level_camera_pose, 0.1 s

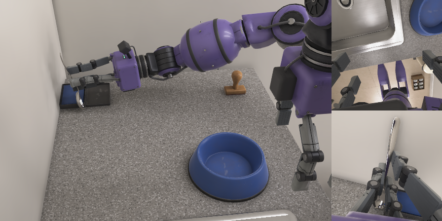R -236 552 848, -97 11 -21, -22 1 98, 7. L 205 406 421, 0 100 0, -12 0 99, 128. Camera 657, 0 61 79, 100 0 0
R441638462403511479478501598007 L551602355500600500488500599128

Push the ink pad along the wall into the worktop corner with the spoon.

R441637462403510479478501598000
